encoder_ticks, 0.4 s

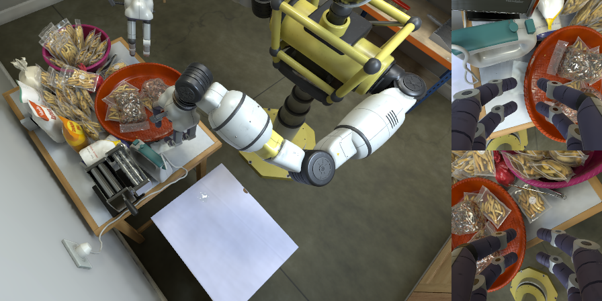R joints 74 88 -48 120 -83 92 -21, 569 -611 272, 31 11 -94, -55 -79 -28, 43, tips 29 -34 235, 29 34 235, -29 34 235, -29 -34 235. L joints 88 -4 -59 74 -108 99 -29, 745 -202 272, 14 -29 -95, -20 -94 26, 42, tips 30 34 235, 29 -34 235, -29 -34 235, -29 34 235. Torso joints 358. Camera 1039 281 1210, -37 -25 -90, -69 72 8
2893,3050,1508,3416,1108,3096,1814,43,29,-34,235,29,34,235,-29,34,235,-29,-34,235,3047,2001,1372,2884,825,3175,1722,42,30,34,235,29,-34,235,-29,-34,235,-29,34,235,358

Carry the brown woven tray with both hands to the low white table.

2854,3044,1483,3433,1071,3042,1829,43,29,-35,235,29,34,235,-29,34,235,-29,-34,235,3019,1996,1344,2884,806,3142,1723,42,29,34,235,29,-34,235,-29,-34,235,-29,33,235,357
